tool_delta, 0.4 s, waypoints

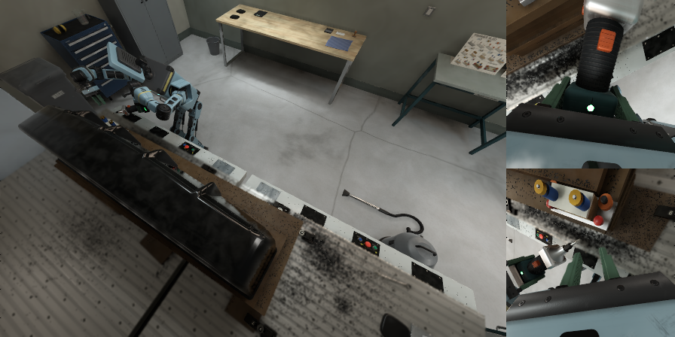R -1210 986 1170, 29 90 -33, -96 28 -6, 32. L -962 1064 1206, -29 95 -11, -34 0 94, 70. Base. Camera 1383, 0 87 50, 100 -1 0

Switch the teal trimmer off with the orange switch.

R480485484488489530500 L501500496500501500490 B500500500
